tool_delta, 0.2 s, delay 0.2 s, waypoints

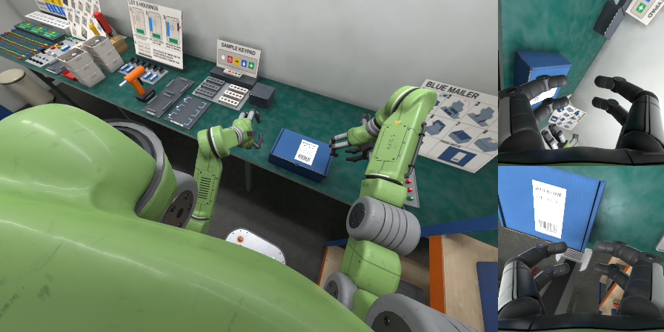R 347 539 337, -20 98 4, 96 21 -19, 36, tips 18 -26 131, 18 26 131, -18 25 130, -18 -26 131. L 29 488 423, 47 56 69, -15 -71 68, 35, tips 18 25 131, 18 -25 130, -18 -26 131, -18 25 131. Base. Camera 715, 0 88 47, 100 0 0

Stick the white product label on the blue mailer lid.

done
